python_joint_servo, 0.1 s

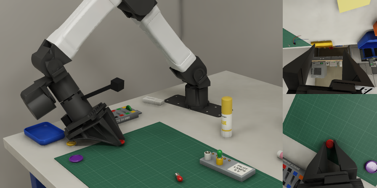R joints -17 37 92 74 68 41, 363 -296 816, -24 46 -85, 89 46 0, 23. L joints -16 -30 132 42 67 -42, 316 333 925, 62 -22 -75, 49 86 15, 75. Camera 1028 450 1296, -66 -66 -35, -69 72 -5
right.servo_j([-0.290, 0.646, 1.613, 1.285, 1.188, 0.720])
right.gripper.move(0.023)
left.servo_j([-0.278, -0.517, 2.300, 0.740, 1.174, -0.725])
left.gripper.move(0.075)

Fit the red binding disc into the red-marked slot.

right.servo_j([-0.290, 0.646, 1.615, 1.285, 1.185, 0.720])
